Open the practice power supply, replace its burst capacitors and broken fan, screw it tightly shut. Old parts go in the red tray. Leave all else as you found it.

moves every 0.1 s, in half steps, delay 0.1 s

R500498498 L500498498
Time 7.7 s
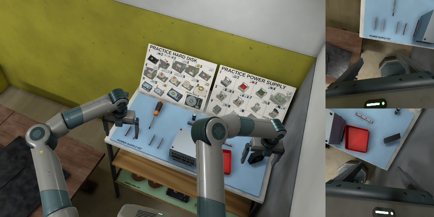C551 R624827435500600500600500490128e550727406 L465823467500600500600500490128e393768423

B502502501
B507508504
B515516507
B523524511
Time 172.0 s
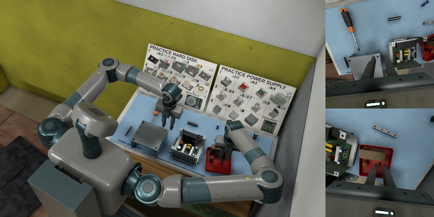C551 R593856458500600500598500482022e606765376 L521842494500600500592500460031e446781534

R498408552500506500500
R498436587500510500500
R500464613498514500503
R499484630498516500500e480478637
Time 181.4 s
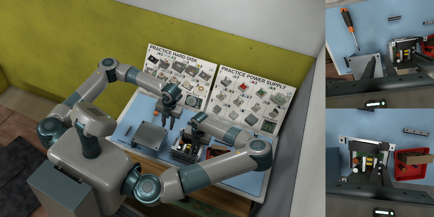C551 R557862469502600499592498461011e601761406 L521842494501600500592500460031e446781534

R498510498
R498504498
R498502498
R498500498
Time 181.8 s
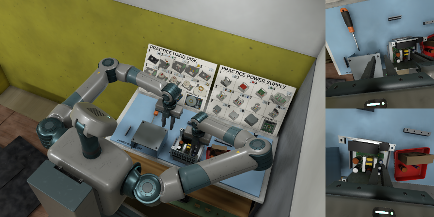C551 R557862469502600499592498461011e601760406 L521842494500600500592500460031e446781534

hold
hold
R498498500
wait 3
R498498500500500500511
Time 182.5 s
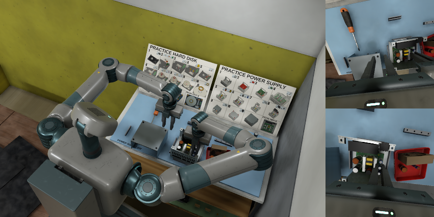C551 R557862469502600499592498461011e601760406 L521842494500600500592500460031e446781534

hold
hold
hold
R496478497 L489498520
R496454497 L478498545
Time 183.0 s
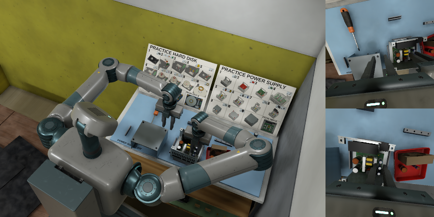C551 R557862469502600499592498461022e601760406 L521842494500600500592500460031e446781534

R496424497 L465498577
R492406501500500500503 L456498596
R476402512e486446502 L458498595
R455408529500500500505 L465498577
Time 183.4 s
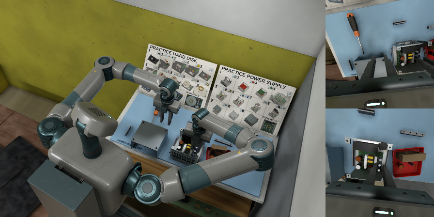C551 R557851469502600499592498461025e601754403 L517842506501600500592500460031e437781539

R429432547502500500500 L478498549
R411460561502500502500
R414502557
R428536547502500502500e467512590
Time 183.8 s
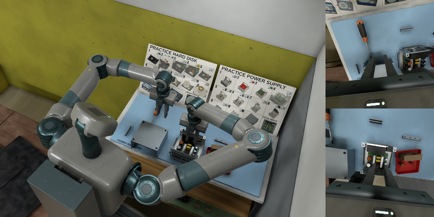C551 R547841476501600500592499461030e595748414 L513842514501600500592500460031e433781540

R453564529e481530566
R475576514502500502503e493540543
R489580502
R496574499
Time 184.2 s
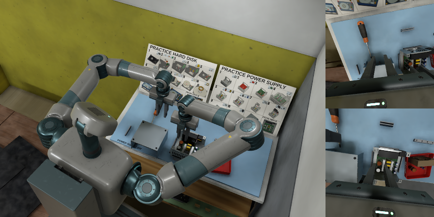C551 R540850481500600500592499460033e593753423 L513842514500600500592500460031e433781540

R498560500
R498544500
R498526500
hold
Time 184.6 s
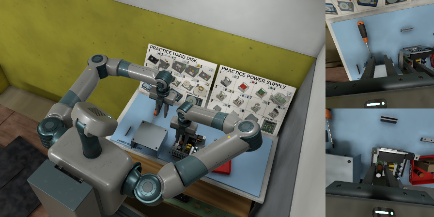C551 R540860481500600500592500460033e593758425 L513842514500600500592500460031e433781540

hold
hold
hold
R498498498500500498482
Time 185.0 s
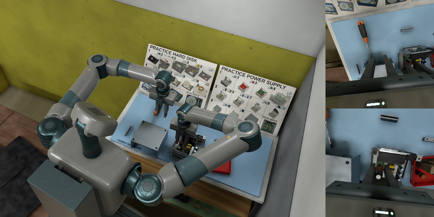C551 R540861481500600500592500460033e593759425 L513842514500600500592500460031e433781540

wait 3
R498496498
R498492500
R498490500
hold
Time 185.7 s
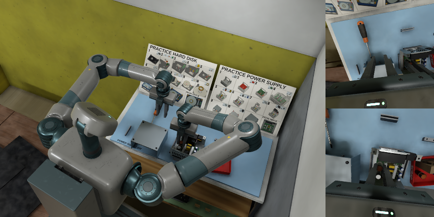C551 R540860481500600500592500460021e593758425 L513842514500600500592500460031e433781540

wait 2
L498500500
hold
R496498497
R496486497
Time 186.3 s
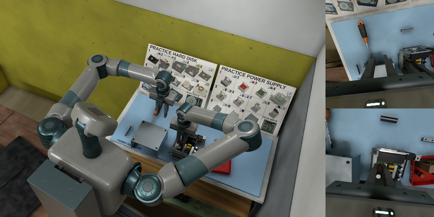C551 R540860481501600500592500461021e593758425 L513842514500600500592500460031e433781540

R496462497
R498432500e496464487
R498406500e498446475
R501390496e495438471
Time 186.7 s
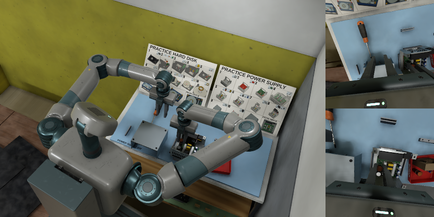C551 R540852481501600500592500460021e593753423 L513842514500600500592500460031e433781540

R503380492e493436466
R524394478500496500500
R554424456500490500500
R586458433498484500500
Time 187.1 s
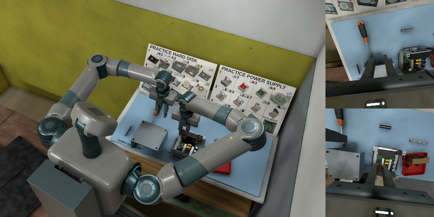C551 R543835479501600501593500462021e594745415 L513842514501600500592500460031e433781540

R605484418498480500500e547524374
R614498411498480500500e544534365
R616504411500480500500e539542362
R611512413500480500500e532548365
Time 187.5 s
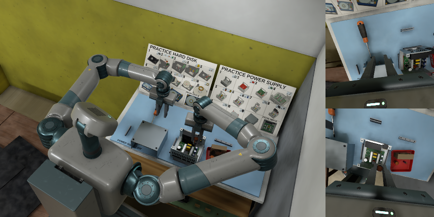C551 R560834466500600501596500472021e601749393 L513842514500600500592500460031e433781540

R605524418498482498500e526554381
R588546431498484498500e517552408
R563570449498488498500e514554441
R537590470e510548473
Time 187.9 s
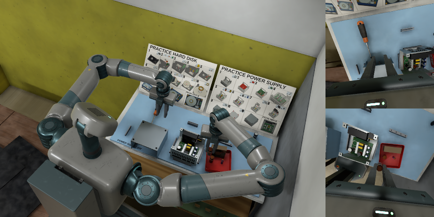C551 R575840454500600500598500481021e604757376 L513842514500600500592500460031e432781540

R517602484e508542501
R505600493
R501590496
R498572498
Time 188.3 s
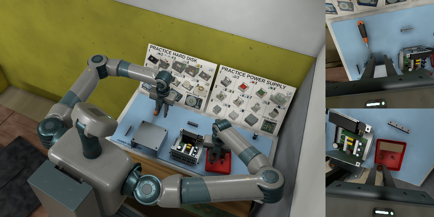C551 R577856452500600500598500483021e606764376 L513842514500600500592500460031e432781540

R498550500
R498530500
hold
hold
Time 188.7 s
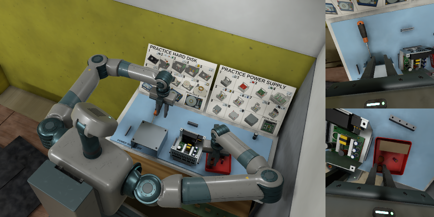C551 R578863452500600500598500482021e606767378 L513842514500600500592500460031e432781540

hold
hold
R496498499500500500511
hold
hold
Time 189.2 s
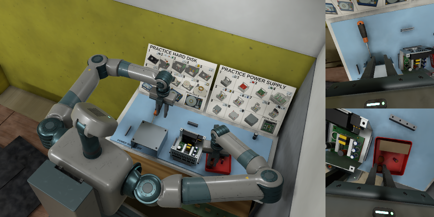C551 R577863452500600500598500482032e606767378 L513842514500600500592500460031e432781540

hold
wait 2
R498476498
R498452498
R498420500
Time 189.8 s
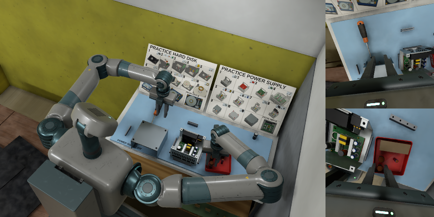C551 R577862452500600500598500482032e606766377 L513842514500600500592500460031e432781540

R502402502e494460487
R521400518500502500500
R547414534500504500500
R574442555500508500500
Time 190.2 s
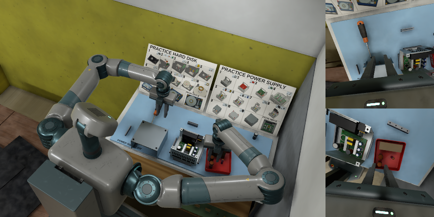C551 R579848454500600500598500482032e605761375 L513842514500600500592500460031e432781540

R594468568500510500500
R606486574500512500500e497490558
R611494577500512498503
R613496579500512498500
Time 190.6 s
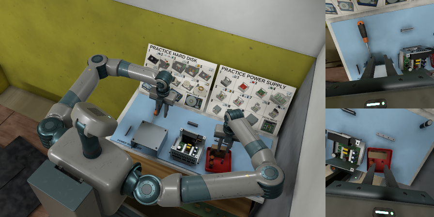C551 R594843464499600500597501477032e605759382 L513842514500600500592500460031e432781540

R613496579500510498500
R615496579500510498500
R615498579501512496500e487508595
R615498579501512496500e483514605
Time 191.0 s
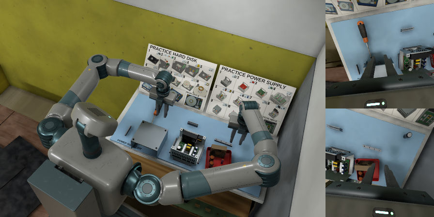C551 R612842476499600500596501471035e604760394 L513842514500600500592500460031e432781540

R613498579503512496500e478516610
R609498577502512498500
R606498574503510496500
R594508568501510496500
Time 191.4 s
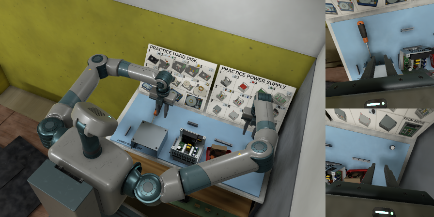C551 R630842488499600500594501465035e600763411 L513842514500600500592500460031e432781540

R583524560501508496500
R562540544
R536550526500504498500
R515544510
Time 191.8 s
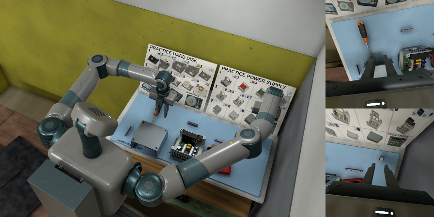C551 R643846498499600500592501461035e594771428 L513842514500600500592500460031e432781540

hold
hold
hold
R496498497500500498500
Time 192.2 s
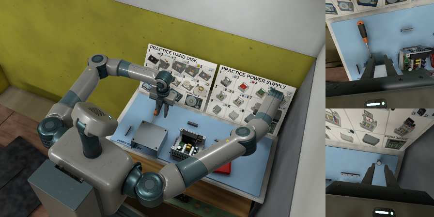C551 R644851498500600500592500461035e594774430 L513842514500600500592500460031e432781540

R496498497
hold
hold
hold
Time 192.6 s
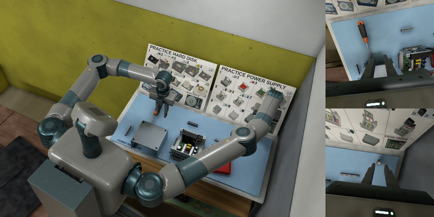C551 R644851499500600500592500461035e594774429 L513842514500600500592500460031e432781540

hold
hold
R494496497
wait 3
R494516499
R492538501
